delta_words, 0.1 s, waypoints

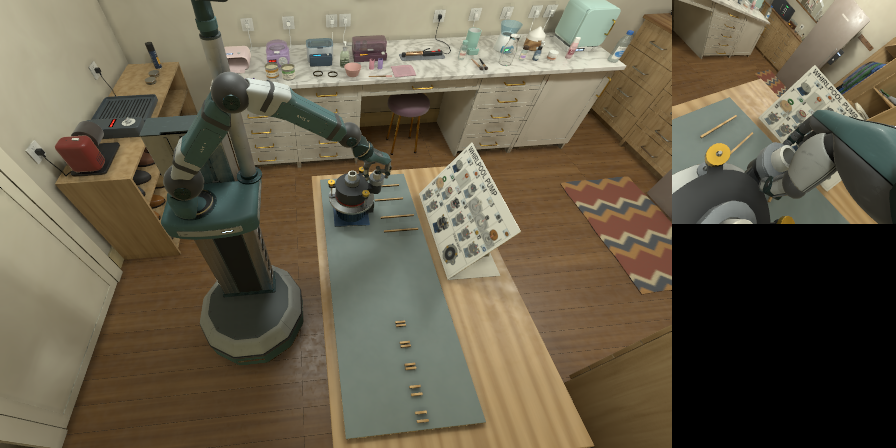R 144 831 887, 0 100 0, 98 0 20, 36, tips 17 12 125, 13 82 125, 6 45 69. Base. Camera 1921, 0 78 63, 100 0 0

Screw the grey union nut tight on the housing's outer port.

R right 0 tipaway 0 close 2t482502500i518497500m500500499 B500500500
